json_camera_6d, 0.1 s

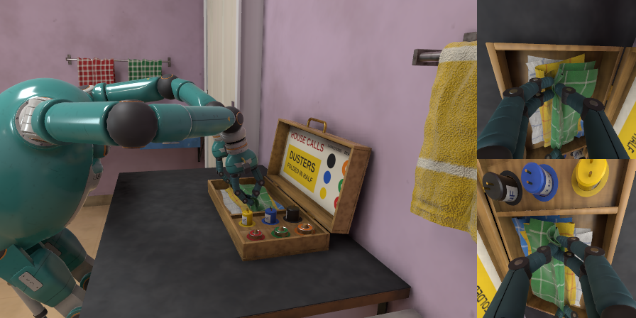R 37 111 945, 26 91 32, -93 32 -16, 0, tips 0 -6 146, 12 7 148, -12 0 145. L -14 67 1120, 26 92 31, 94 -32 15, 0, tips 0 6 146, 12 -12 147, -12 -10 147. Base. Camera 413, 2 -97 -25
{"right": {"position": [0.037, 0.111, 0.945], "rotation": [0.252, 0.253, -0.934, -0.932, 0.323, -0.164], "gripper": 0.000, "thumb": [0.000, -0.006, 0.146], "index": [0.012, 0.007, 0.148], "middle": [-0.012, 0.000, 0.145]}, "left": {"position": [-0.014, 0.067, 1.120], "rotation": [-0.233, -0.251, 0.940, 0.937, -0.316, 0.148], "gripper": 0.000, "thumb": [0.000, 0.006, 0.146], "index": [0.012, -0.012, 0.147], "middle": [-0.012, -0.010, 0.147]}, "base": [0.000, 0.000, 0.000]}

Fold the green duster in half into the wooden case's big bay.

{"right": {"position": [0.027, 0.118, 0.945], "rotation": [0.252, 0.254, -0.934, -0.939, 0.299, -0.171], "gripper": 0.000, "thumb": [0.000, 0.001, 0.143], "index": [0.012, 0.000, 0.144], "middle": [-0.012, -0.002, 0.144]}, "left": {"position": [-0.024, 0.074, 1.119], "rotation": [-0.233, -0.252, 0.939, 0.944, -0.292, 0.156], "gripper": 0.000, "thumb": [0.000, -0.003, 0.143], "index": [0.012, -0.007, 0.145], "middle": [-0.012, -0.003, 0.145]}, "base": [0.000, 0.000, 0.000]}
